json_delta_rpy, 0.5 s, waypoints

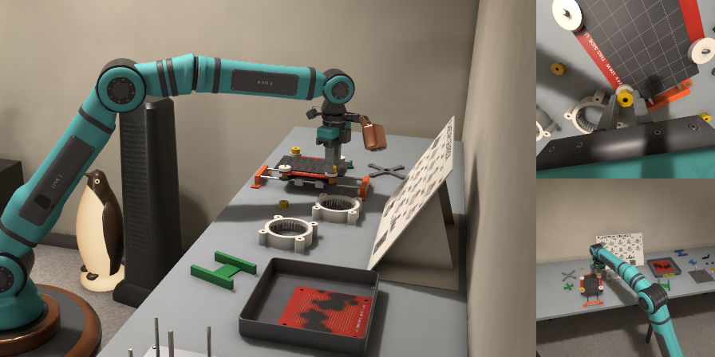R 952 -85 90, 1 0 -100, 75 66 0, 24. Base. Camera 358 -1675 687, 23 91 -35, 97 -24 2

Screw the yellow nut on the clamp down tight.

{"arm": {"position": {"x": -2.7, "y": 1.7, "z": -0.4}, "rotation": {"roll": 0.2, "pitch": 0.5, "yaw": -69.9}, "grip": 0.17}, "base": {"forward": -0.1, "left": 0.1, "turn_left": 0.0}}
